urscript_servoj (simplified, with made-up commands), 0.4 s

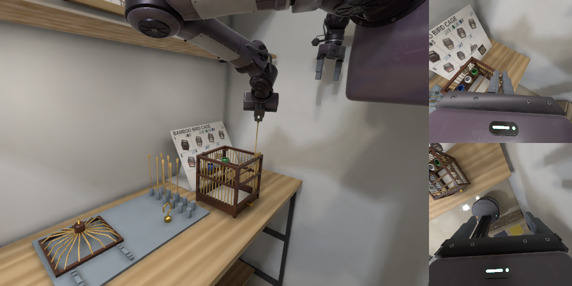R joints -17 139 23 111 -68 42 138, 439 -314 528, 0 0 -100, 0 -100 0, 110. L joints 84 46 -102 124 -31 -35 105, 485 -2 370, 56 -49 -66, -66 -75 0, 7. Torso joints 944. Base. Camera -112 544 487, 83 -50 -27, -51 -86 4
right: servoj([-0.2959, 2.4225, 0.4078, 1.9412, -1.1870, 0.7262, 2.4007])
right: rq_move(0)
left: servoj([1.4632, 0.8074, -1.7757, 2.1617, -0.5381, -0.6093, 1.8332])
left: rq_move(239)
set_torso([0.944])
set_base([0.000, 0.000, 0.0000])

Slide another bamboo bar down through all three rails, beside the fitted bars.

left: servoj([1.3993, 0.8014, -1.8469, 2.1158, -0.3822, -0.6269, 1.7076])
left: rq_move(245)
set_base([0.000, 0.000, 0.0001])
